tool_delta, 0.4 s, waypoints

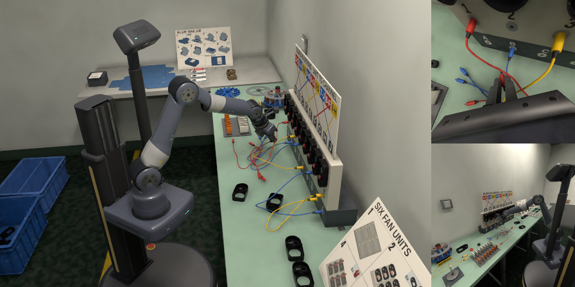R 208 885 1569, 43 85 31, 58 0 -81, 11. Base. Camera 956, -3 49 87, 100 6 0

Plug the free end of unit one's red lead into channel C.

R497531492482508526489 B500500500
